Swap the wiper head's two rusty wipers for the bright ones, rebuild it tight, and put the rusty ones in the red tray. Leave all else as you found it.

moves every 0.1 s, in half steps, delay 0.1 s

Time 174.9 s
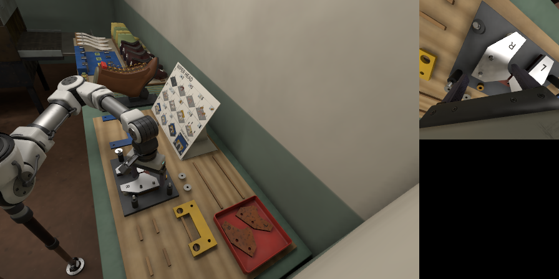C541 R464645354500600500403500525095e391596408

R504468538498390501460
R504478543498386501460
R505488545500386500470
R505494545500386500500
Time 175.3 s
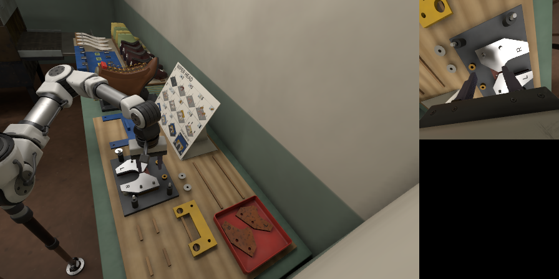C541 R464638361500600499410499456055e386587406

R505498545500386500500e481484494
R504498547500386500500e483494498
R506500546500386500500e488510504
R505504549500388500500e489506501
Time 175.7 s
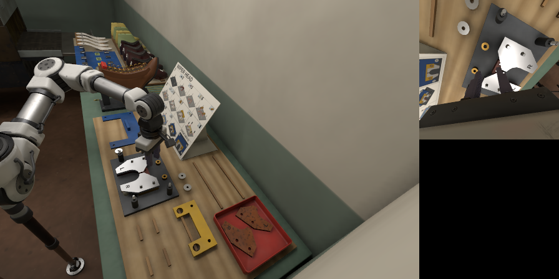C541 R465637370500600499469499405032e381582404

R505518549500398500500
R504534547501412502500
R503550532500446500500
R500558513
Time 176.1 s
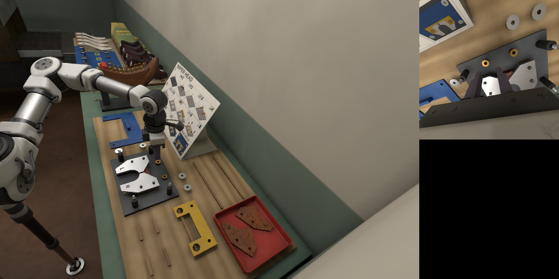C541 R467640380500600499540499408032e379582404

R499540503
R500516500
hold
hold
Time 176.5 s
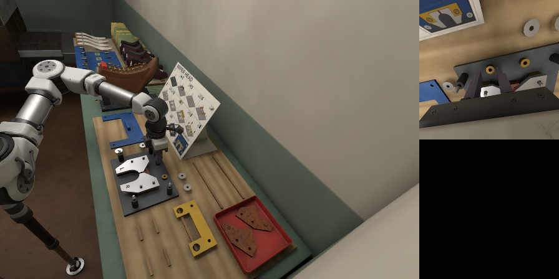C541 R467648382500600499548499412032e379585405

R501510497501500502500
R503522496
R503528496
R501524497
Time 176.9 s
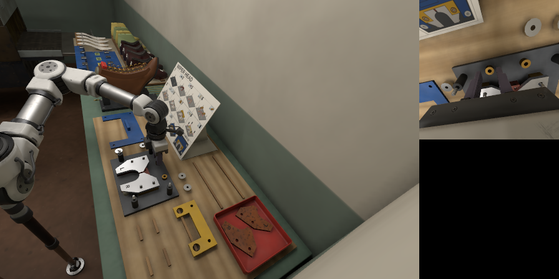C541 R467650382500600499548500412032e380585405

R501514497
hold
hold
R498500501500500500468
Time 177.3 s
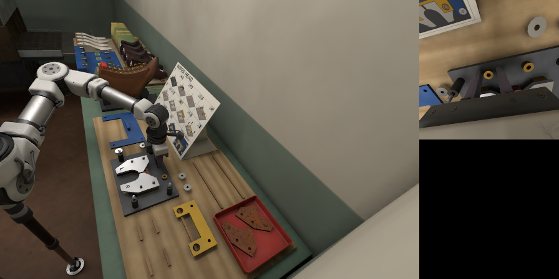C541 R467653381500600499548500412032e380587406

hold
R500500500
hold
hold
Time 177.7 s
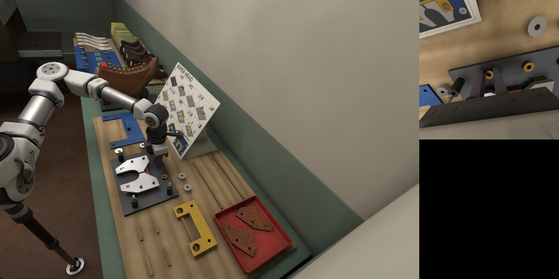C541 R467653381500600499548500412019e380587406

hold
R497480499
R493458499
R480440497
R466440491e465490493
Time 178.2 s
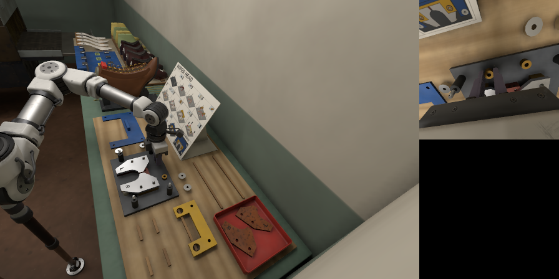C541 R467651381500600499548500412019e379585405

R443452485e447514498
R425470480e433522496
R422488479
R430500482
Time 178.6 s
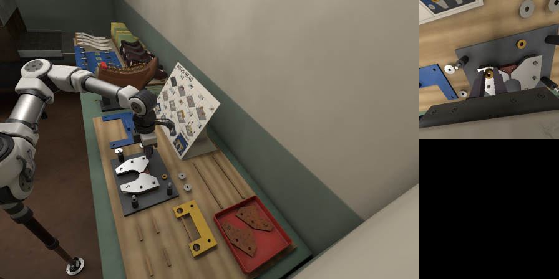C541 R458640379500600500548500412019e369585404

R448514486
R463522490
R481516494
hold
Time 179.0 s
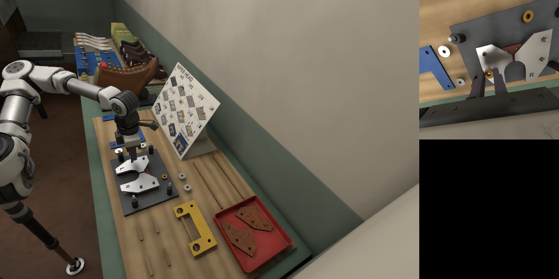C541 R445641375500600500548500412019e358587402

R500500500
hold
hold
R499504503502500499500
R499508503
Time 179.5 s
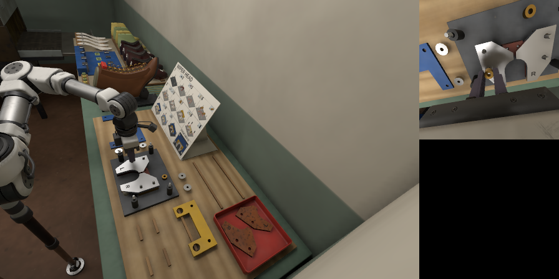C541 R443643375499600500548500412019e357587401

R498510501
R500508500
R500508500
R500510500
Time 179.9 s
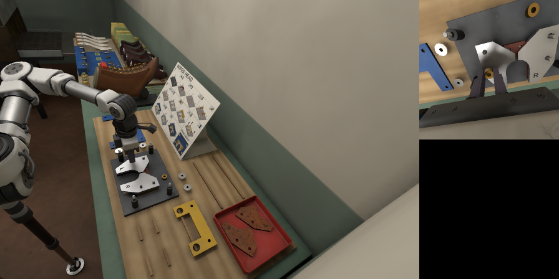C541 R443644375500600500548500412019e357588401

R500510500
R500510500
R500508500
R500508500500500500513
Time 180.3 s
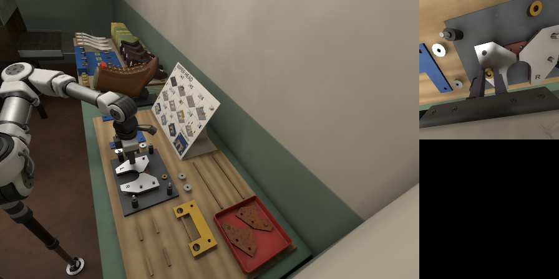C541 R443646375500600500548500412019e357589402

R500506500
hold
hold
hold
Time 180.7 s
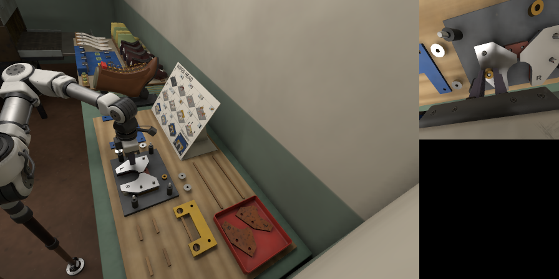C541 R443647375500600500548500412025e357589402

hold
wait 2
R504476498
R512454496
R538452487
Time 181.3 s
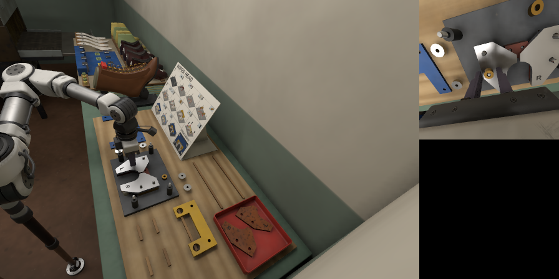C541 R443646375500600500548500412032e357589402

R569466476
R595486467
R605504464
R601518464
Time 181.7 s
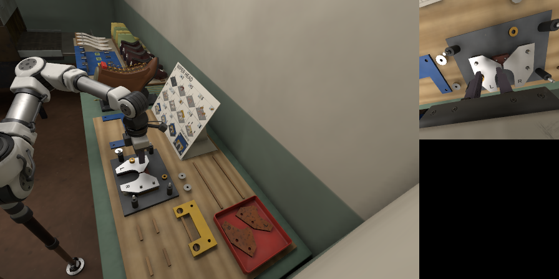C541 R456638371499600500548500412032e372583403

R589528468
R567540477
R544546484
R520532494
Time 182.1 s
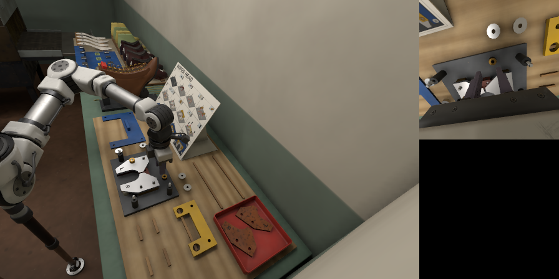C541 R474644364499600500548500412032e393582404

R505512497
hold
R500500500
hold
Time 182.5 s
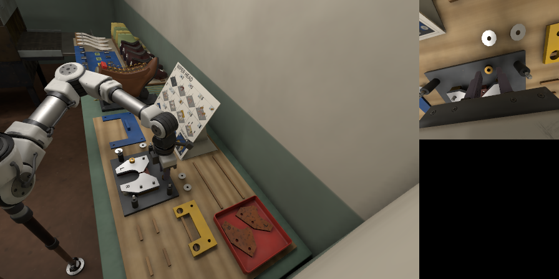C541 R476648364500600500548500412032e396584404

hold
hold
R501500502
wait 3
R497512499498500501500
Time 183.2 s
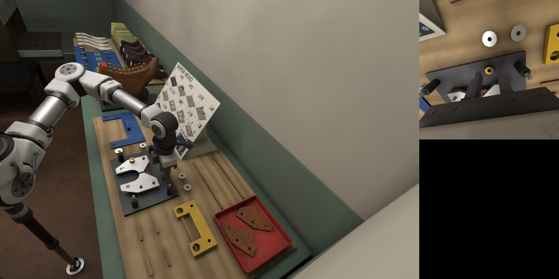C541 R477648364500600500548500412032e396584404

R497524499
R497530499
R499526498
hold
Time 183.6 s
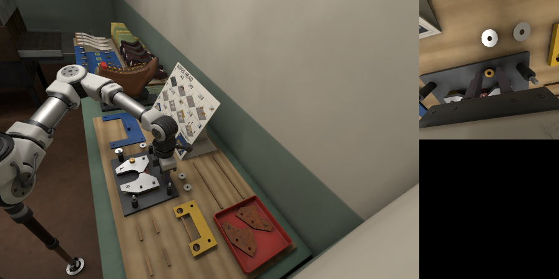C541 R476652364499600499548500412032e396586405

hold
R500500500
R500500500500500500468
hold
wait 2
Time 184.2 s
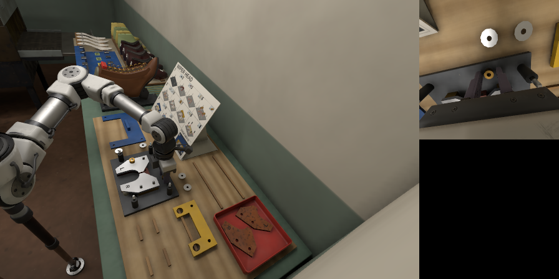C541 R476654364499600499548500412032e396587405

hold
hold
hold
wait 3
R500480500
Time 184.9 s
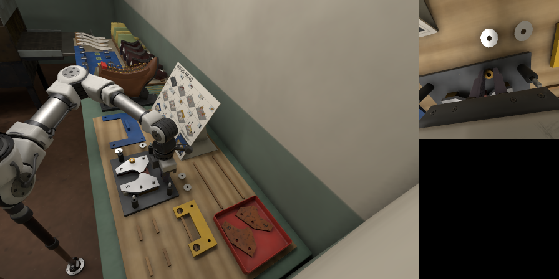C541 R476654364499600499548500412019e396587405

R499458498
R492438493
R479434481e484480495
R460450462e483512506
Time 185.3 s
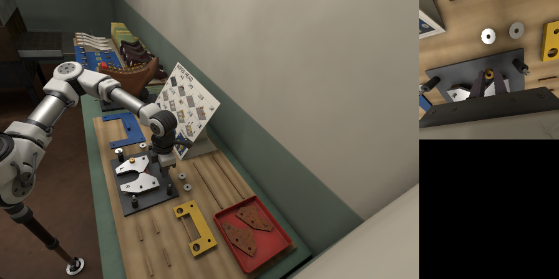C541 R475644363500600499548500412019e395583404

R444474448e480518508
R442498444e480510506
R447510449
R456516458
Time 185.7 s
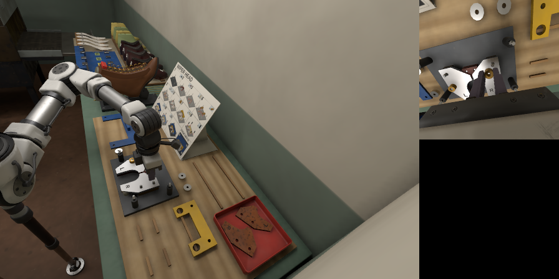C541 R465640353500600500548500412019e391584405

R466516468
R481510481
hold
hold
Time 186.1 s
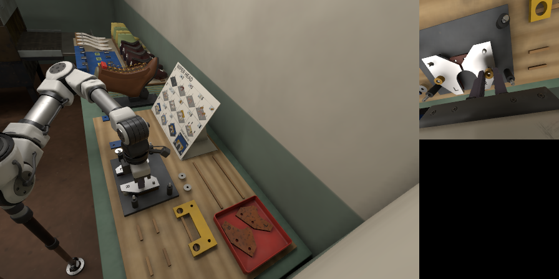C541 R459643347499600500548500412019e389584405

hold
R501502502
R501504502499498498500
R501506502
R498508501
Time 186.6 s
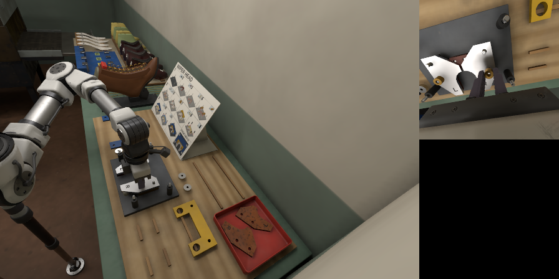C541 R459643347500600499549499413019e389585405

R500510500
R500510500
R500510500
R500510500
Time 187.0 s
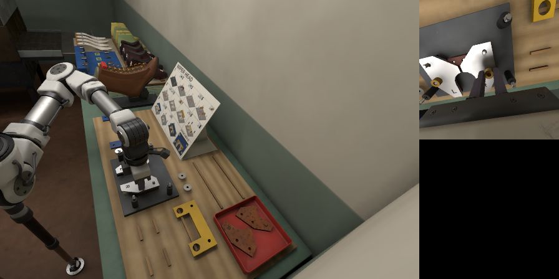C541 R459645347500600499549499413019e389585405

R500510500
R500508500
R500506500502502499513
hold
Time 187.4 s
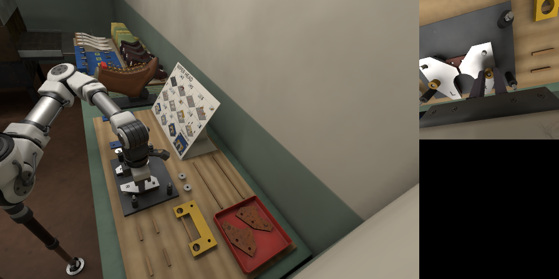C541 R459647347500600499549499413019e389586406

R500502500500500500500
hold
R500500500
hold
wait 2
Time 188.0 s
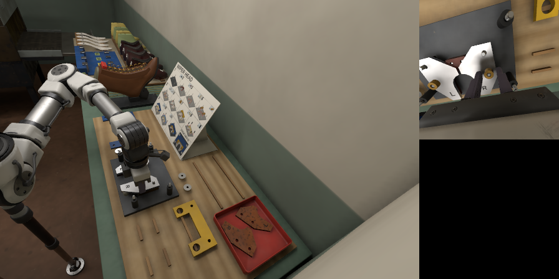C541 R459647347500600499549499413032e389586406

R500480500500504500518
R504458498500510500500
R519440493500526500500
R536440483500542500500
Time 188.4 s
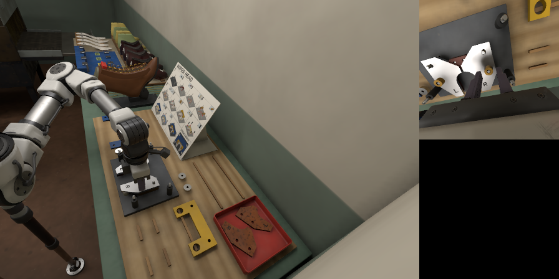C541 R459642347500600499544499410032e389585405

R563458470501556502500
R583480460501566502500
R594504456500574500500
R594520456499578498500
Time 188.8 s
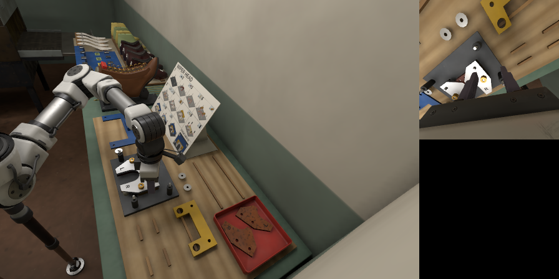C541 R473634341499600500504500400050e404584403

R594528456501580497500
R593530454502580499500
R592530455500578500500
R591530458500574500500e586540458
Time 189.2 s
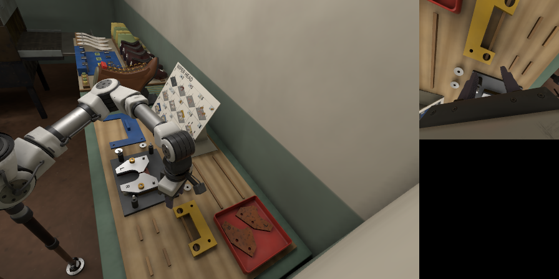C541 R492639331499600500450499413050e426590397

R584530461499564498500
R574532464499554498500
R556534473499542498500
R540536482501532497500
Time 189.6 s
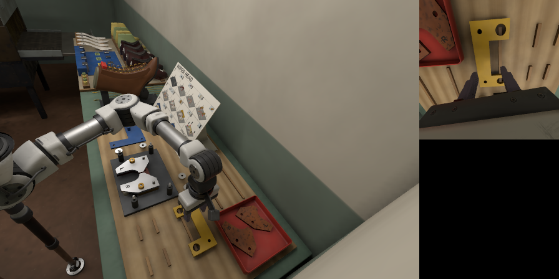C541 R508645324499600499418499443050e443597387

R522524491502518499500
R507510496500508500500
hold
hold
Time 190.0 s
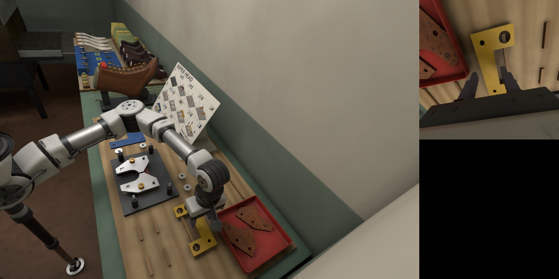C541 R512649322499600500412499453050e447599384

R499510503499498498500
R499520503
R498524501501500497500
R497520499
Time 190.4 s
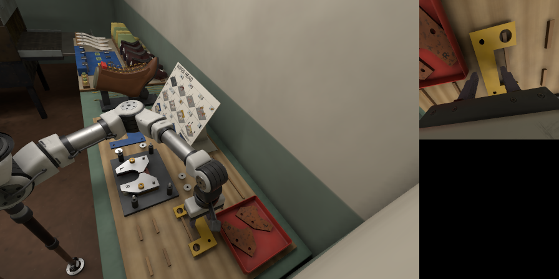C541 R512652322500600499412500452050e447601385

R497514499500500500500
R500506500
hold
R502498499500500500460
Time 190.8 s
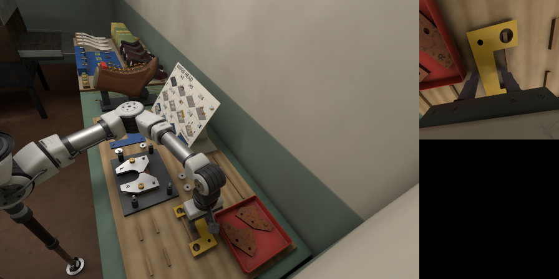C541 R512654322500600499412500452050e446602385

R500498500500500500460
R500500500500500500460
hold
hold
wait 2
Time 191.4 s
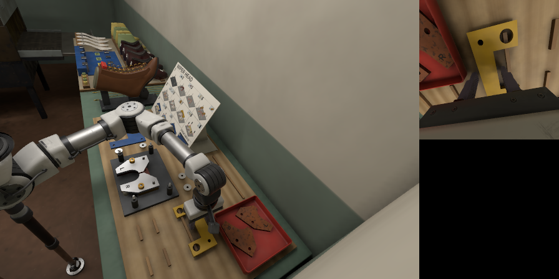C541 R512654322500600499412500452050e447602385

hold
R500500500500500500464
hold
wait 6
R500478500
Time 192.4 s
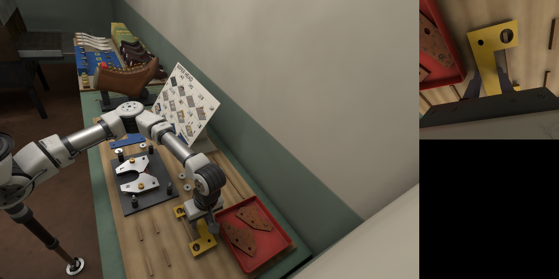C541 R512654322500600499412500452035e447602385

R499454503
R489428510
R474416520
R455424539
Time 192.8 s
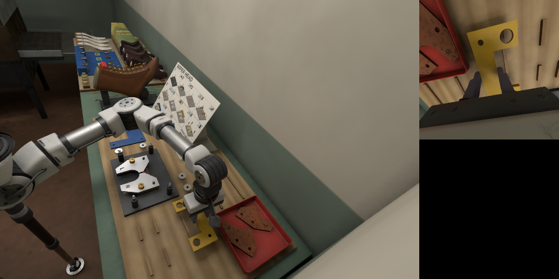C541 R510645323500600500412500452035e446598385

R435442558500498500500
R421466570
R416480573
R416492573e396484551
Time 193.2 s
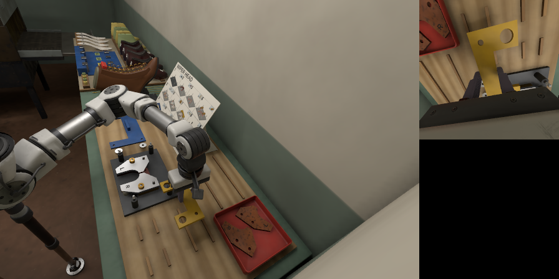C541 R497635335501600500412501452035e433593394

R414496573e389484546
R415498575e387498542
R414498573e389512537
R418502572
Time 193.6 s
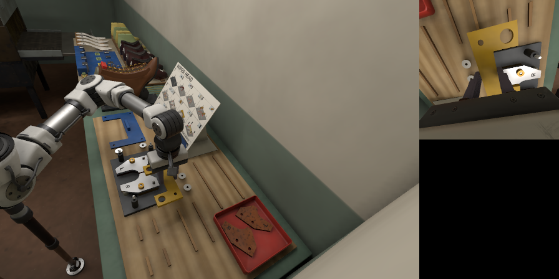C541 R480635350501600500412501452035e411591403

R422506567
R433514557
R444522549e416512507
R461528534e432488499
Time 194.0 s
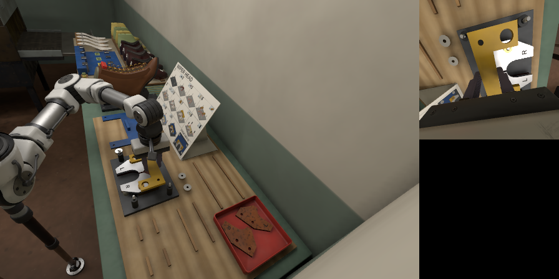C541 R465637363501600500412501452035e390596408

R475530522500498500500e455488496
R488520508
hold
hold
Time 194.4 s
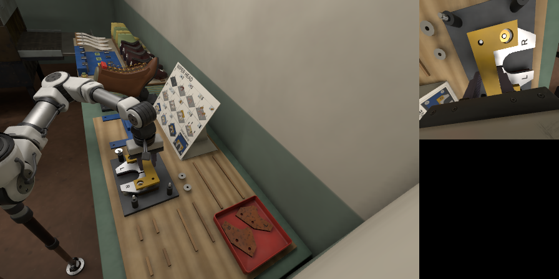C541 R460643367501600500413501451035e380595408

hold
R500496500
hold
R501498502499502503500
R503500501
R502504499
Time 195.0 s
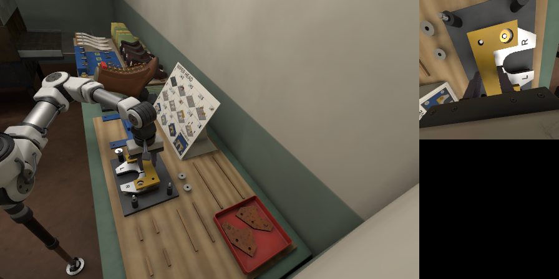C541 R460643367500600500413500451035e380595408

R500506500
R498506501
R500504500
R499504498
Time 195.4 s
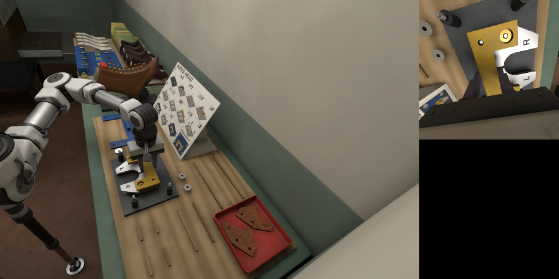C541 R461645367500600500412500452035e381596408

R499506498
R500506500
R500508500500500500514
hold
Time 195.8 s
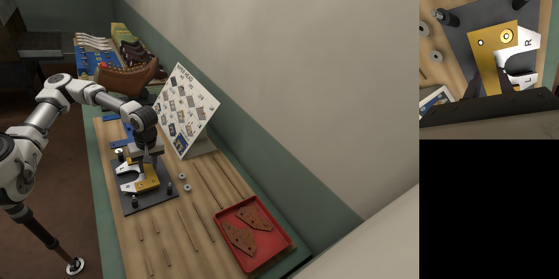C541 R461647367500600500412500452035e381597408

hold
hold
hold
hold
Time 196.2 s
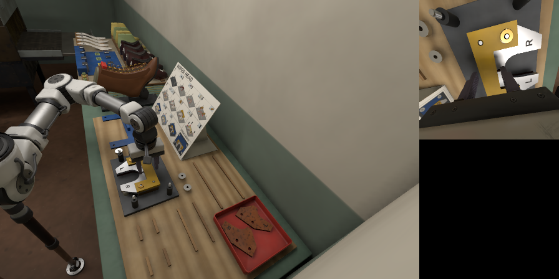C541 R461647367500600500412500452049e381597408

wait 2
R497478504
R494454510500500500480
R484438531
R471442553
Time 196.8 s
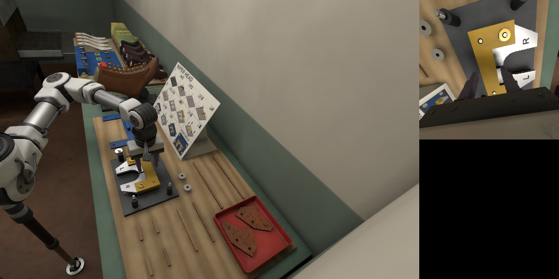C541 R460643367500600500412500452049e380595408

R456460577e426482487
R447482593e409480480
R443500599e413496480
R441512600501498502500
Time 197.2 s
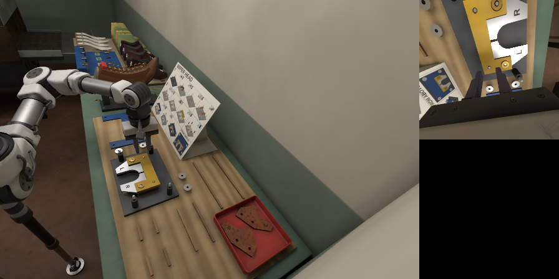C541 R452634382500600499412500452029e366592405

R441516600e431508479
R441518600e434492473
R442516602e442498476
R442516602
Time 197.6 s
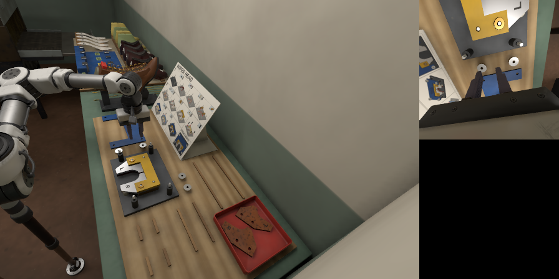C541 R440637402500600499413499451029e351593401

R443516599
R444516596
R447518590
R452522581
